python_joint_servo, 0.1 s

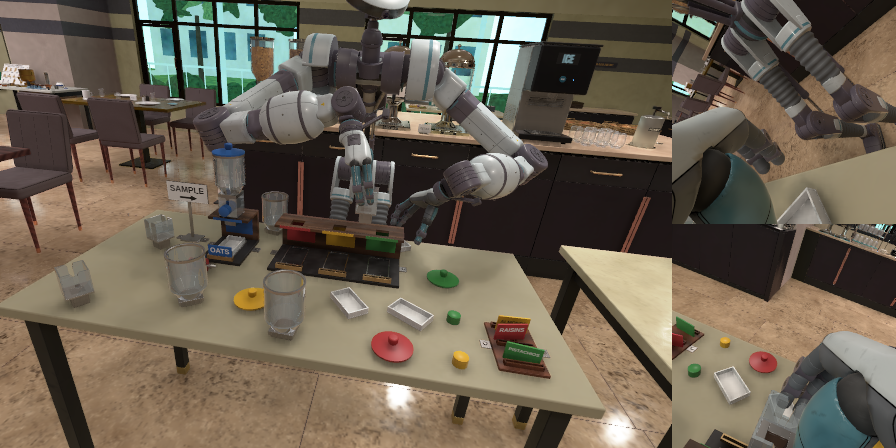R joints 84 33 -70 125 35 -87 84, 617 65 998, 1 26 -97, 100 4 2, 50, tips 22 23 153, 30 93 154, 6 93 154. L joints 34 56 -30 121 97 -87 -116, 424 200 823, 19 -37 -91, 87 49 -2, 112, tips 21 8 153, 30 -124 155, 6 -124 154. Torso joints 483. Base. Camera 1546 116 1316, -91 -13 -41, -16 98 6
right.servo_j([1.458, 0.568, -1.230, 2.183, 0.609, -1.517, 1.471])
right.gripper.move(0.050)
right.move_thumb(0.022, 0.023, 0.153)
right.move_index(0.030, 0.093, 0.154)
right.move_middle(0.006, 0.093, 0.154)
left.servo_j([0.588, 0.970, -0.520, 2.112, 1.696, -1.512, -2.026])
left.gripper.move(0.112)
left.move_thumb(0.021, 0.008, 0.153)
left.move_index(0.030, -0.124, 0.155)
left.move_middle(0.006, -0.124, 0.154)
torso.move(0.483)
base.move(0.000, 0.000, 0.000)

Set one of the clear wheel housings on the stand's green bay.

right.servo_j([1.448, 0.477, -1.270, 2.175, 0.549, -1.582, 1.539])
right.gripper.move(0.035)
right.move_thumb(0.023, 0.040, 0.150)
right.move_index(0.030, 0.081, 0.153)
right.move_middle(0.006, 0.087, 0.153)
left.servo_j([0.587, 0.970, -0.520, 2.111, 1.696, -1.511, -2.027])
left.move_thumb(0.022, 0.008, 0.153)
